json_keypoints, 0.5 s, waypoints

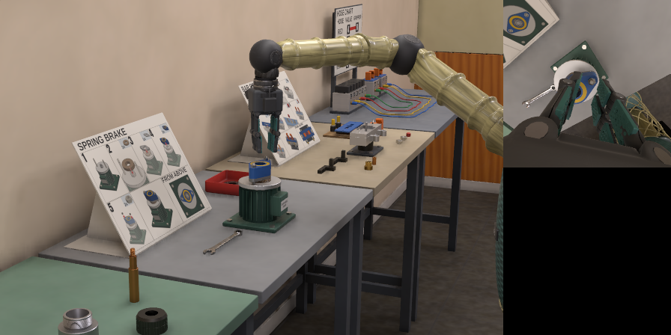R 781 -182 205, 1 0 -100, -90 -44 -1, 28. Camera 414 1890 680, 18 -95 -25, -98 -19 0
{"arm": {"points": [779.9, -182.2, 325.4, 802.4, -171.0, 205.6, 759.3, -192.3, 205.2]}}

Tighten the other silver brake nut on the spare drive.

{"arm": {"points": [777.8, -192.7, 313.4, 790.7, -171.7, 193.5, 766.2, -213.0, 193.2]}}
